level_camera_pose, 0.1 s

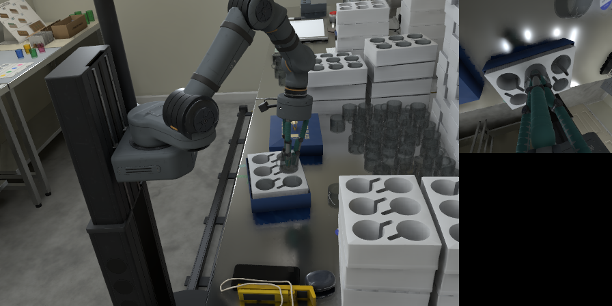R 106 708 1139, -14 98 -16, 52 -7 -85, 18. Base. Camera 796, -5 50 86, 99 11 0
R527677535486598484552493415018 B500500500

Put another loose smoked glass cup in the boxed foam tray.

R526678535488598486552494415023
